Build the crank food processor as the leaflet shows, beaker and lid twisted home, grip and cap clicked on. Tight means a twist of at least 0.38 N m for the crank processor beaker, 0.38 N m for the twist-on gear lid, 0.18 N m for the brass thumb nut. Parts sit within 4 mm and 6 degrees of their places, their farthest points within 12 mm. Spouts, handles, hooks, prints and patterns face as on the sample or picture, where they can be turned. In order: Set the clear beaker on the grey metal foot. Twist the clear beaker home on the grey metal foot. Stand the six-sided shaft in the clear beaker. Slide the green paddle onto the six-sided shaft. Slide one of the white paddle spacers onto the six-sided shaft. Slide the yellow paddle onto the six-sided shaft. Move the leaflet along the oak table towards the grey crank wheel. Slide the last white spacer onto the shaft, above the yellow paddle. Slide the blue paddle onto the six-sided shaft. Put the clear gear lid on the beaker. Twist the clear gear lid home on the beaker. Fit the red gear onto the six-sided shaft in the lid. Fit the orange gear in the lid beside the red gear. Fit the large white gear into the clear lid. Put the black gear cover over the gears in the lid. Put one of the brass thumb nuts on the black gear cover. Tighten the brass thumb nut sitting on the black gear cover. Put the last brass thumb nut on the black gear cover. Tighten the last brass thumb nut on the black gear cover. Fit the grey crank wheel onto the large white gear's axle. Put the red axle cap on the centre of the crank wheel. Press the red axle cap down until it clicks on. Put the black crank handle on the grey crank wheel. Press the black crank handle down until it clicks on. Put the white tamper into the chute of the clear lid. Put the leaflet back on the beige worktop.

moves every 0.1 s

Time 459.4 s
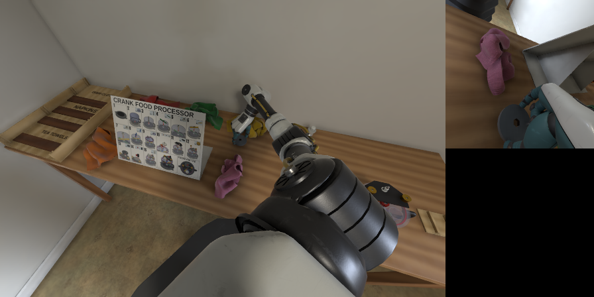C553 R521662386501600500417501445040t515510625i515585625m506544563r490541557l478541551e552601326 E457553

R492485504500520501500
R490486505500520501500
R490487506500520500500t500515499m500501500r499501499
R490487506500520500500
R490487505500520500500
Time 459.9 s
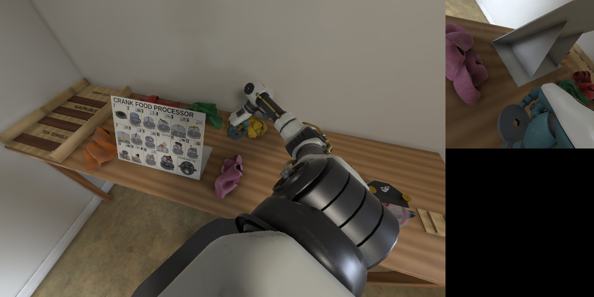C553 R516656389501600500403501478041t515510625i515585625m506545563r490542556l478542551e561599323 E457553

R490486505501520501500
R490487505501520501500
R491487506500520500500
R490487506500520500500
R490487506500520500500
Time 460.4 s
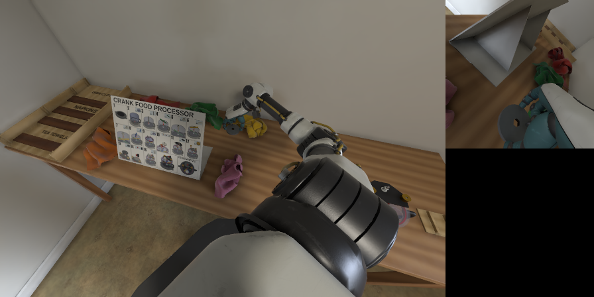C553 R511651393500600500400500510041t515510625i515585625m506545563r490542556l478542551e568597321 E457553

R490487505500520500500
R490487505501520500500
R490487505501520500500
R490487506500520500500
R490487506500520500500
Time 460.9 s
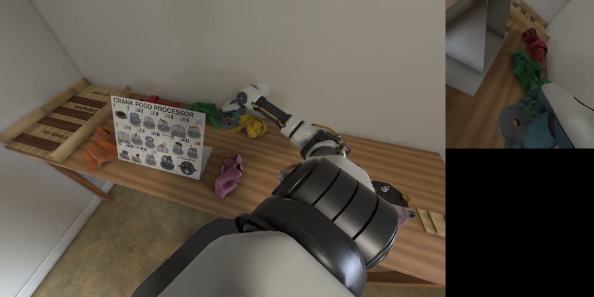C553 R506645397500600500412500547041t515510625i515585625m506545563r490542556l478542551e570597319 E457553

R490487506500520500500
R490487505500520500500
R490487505500520500500
R489487506501520500500
R490488506500520500500
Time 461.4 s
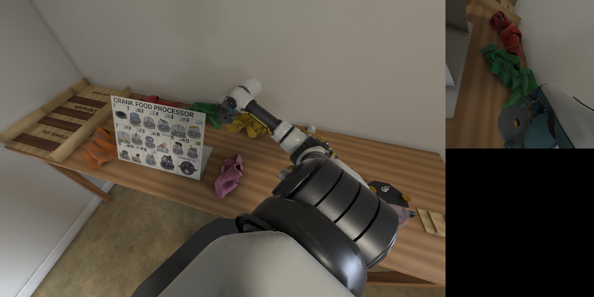C553 R501639400500600500434500575041t515510625i515585625m506545563r490542556l478542551e564603318 E457553

R490487506500520500500
R490487505500520500500
R489487505500520500500
R489487505500520500500
R490487506501519499500
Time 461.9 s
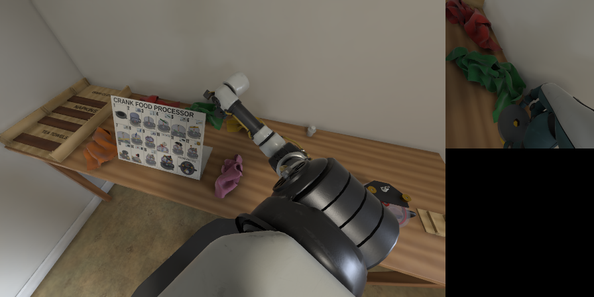C553 R496633403499600500465500594041t515510625i515585625m506545563r490542556l478542551e550611318 E457553

R491488505501518499500
R492489504500516500500
R494491503500511500500
R498495501500505499500
hold
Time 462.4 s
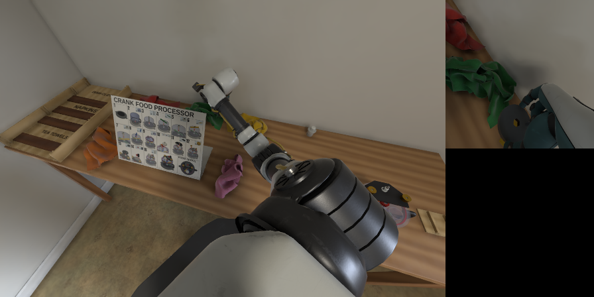C553 R494630406500600500484500599041t515510625i515585625m506545563r490542556l478542551e537613319 E457553

hold
R500498498
B498499500
Rt502515499r500501500 B495497498
B490495497
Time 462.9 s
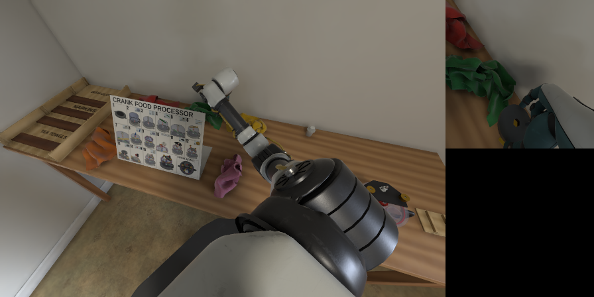C553 R494630405501600500484500599041t516510625i515585625m506545563r490543556l478542551e537613318 E457553

B485493495
B481490494
B478488493
B474486492
B470485490
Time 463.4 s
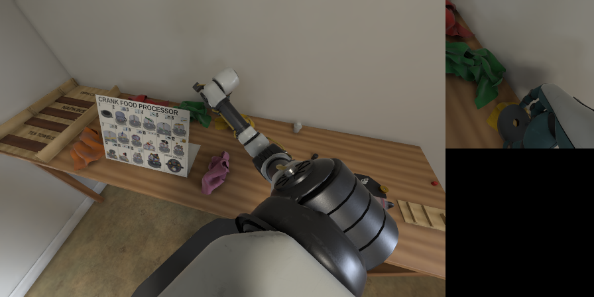C553 R494630405500600500484500599041t516510625i515585625m506545563r490543556l478542551e536613319 E457553

B467483489
B464482489
B461480488
Rt499515498 B459479487
B457478486
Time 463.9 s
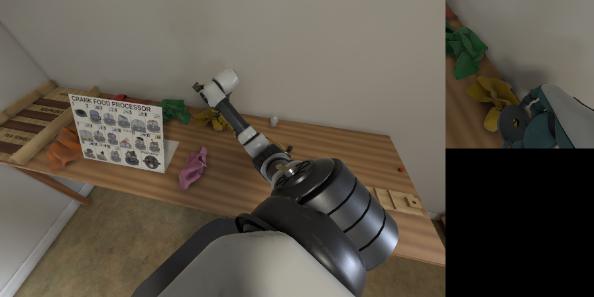C553 R494630405500600500484500599041t516510624i515585625m506545563r490543556l478542551e535613319 E457553

B455477486
B454477485
B453476485
R499498498 B452476485
B452476485
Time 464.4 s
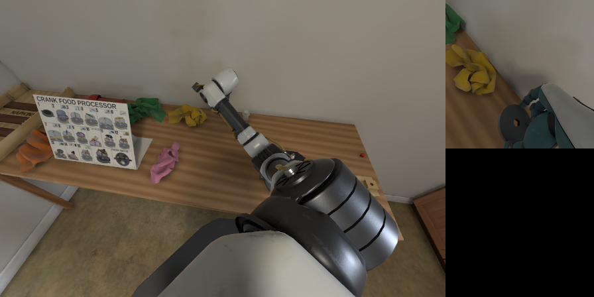C553 R494630405500600500484500599041t515510624i515585625m506545563r490543556l478542551e534613319 E457553

B452476485
B453476485
B454476485
B454477485
Rt502515499 B457478486
